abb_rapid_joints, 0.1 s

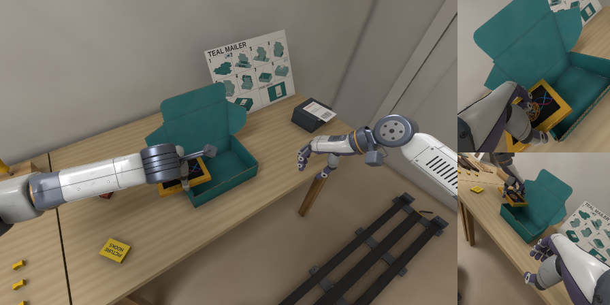R joints 39 58 -42 101 93 -61 -27, 515 -232 145, -9 17 -98, 57 81 9, 35, tips 15 22 125, 21 72 125, 4 72 126, -13 73 122, -28 75 109. L joints 58 42 -78 118 26 -87 92, 523 131 119, 6 -10 -99, -96 -29 -3, 66, tips 13 2 124, 20 -41 64, 2 -116 125, -15 -113 119, -21 -38 55. Torso joints 691. Base. Head 0 48. Camera 129 0 651, 67 0 -74, 0 -100 0
T_ROB_R: MoveAbsJ [38.8,57.9,-42.2,100.8,93.2,-61.4,-26.9], vmax, fine, tool0;
T_ROB_R: g_MoveTo 35.1;
T_ROB_R: Set_thumb [14.5,21.8,124.5];
T_ROB_R: Set_index [21.1,71.8,125.1];
T_ROB_R: Set_middle [3.9,72.0,125.8];
T_ROB_R: Set_ring [-12.5,73.0,121.6];
T_ROB_R: Set_little [-27.6,75.2,109.2];
T_ROB_L: MoveAbsJ [58.2,41.5,-78.1,118.1,26.0,-86.9,92.5], vmax, fine, tool0;
T_ROB_L: g_MoveTo 66.1;
T_ROB_L: Set_thumb [13.1,2.3,123.8];
T_ROB_L: Set_index [20.2,-41.4,63.7];
T_ROB_L: Set_middle [1.8,-116.3,124.6];
T_ROB_L: Set_ring [-15.4,-113.4,119.2];
T_ROB_L: Set_little [-20.9,-37.6,54.8];
Set_torso [691.0];
Set_base [0.0,0.0,0.0];
Set_head [0.1,48.0];

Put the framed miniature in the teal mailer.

T_ROB_R: MoveAbsJ [38.7,58.0,-42.1,100.8,93.3,-61.3,-27.0], vmax, fine, tool0;
T_ROB_R: g_MoveTo 35.3;
T_ROB_R: Set_thumb [14.6,21.4,124.6];
T_ROB_R: Set_index [21.0,72.0,125.2];
T_ROB_R: Set_middle [3.9,71.9,125.8];
T_ROB_R: Set_ring [-12.6,73.4,121.6];
T_ROB_R: Set_little [-27.7,75.1,109.2];
T_ROB_L: MoveAbsJ [60.1,30.7,-78.3,107.3,25.2,-89.4,94.1], vmax, fine, tool0;
T_ROB_L: g_MoveTo 51.5;
T_ROB_L: Set_thumb [8.7,-27.8,121.8];
T_ROB_L: Set_index [20.2,-41.4,63.6];
T_ROB_L: Set_middle [3.7,-100.0,128.3];
T_ROB_L: Set_ring [-13.4,-98.4,123.9];
T_ROB_L: Set_little [-21.0,-37.6,54.9];
Set_base [0.1,-0.1,0.0];
